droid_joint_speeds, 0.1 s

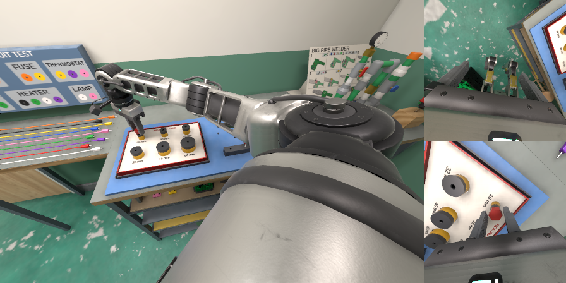R joints 72 25 -60 54 -116 97 108, 587 -232 838, 0 0 -100, 100 9 0, 35. L joints 115 40 -86 111 116 -102 74, 361 136 1057, 0 0 -100, 0 -100 0, 110. Torso joints 341. Base. Head -53 46. Camera 88 -65 1215, 42 -56 -72, -80 -60 0

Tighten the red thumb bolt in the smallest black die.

[0.07, 0.05, -0.20, 0.03, 0.17, -0.08, -1.95, 0.68, 0.00, 0.00, 0.00, 0.00, 0.00, 0.00, 0.00, 0.00, 0.000, 0.000, 0.000, 0.00, 0.00, 0.00]
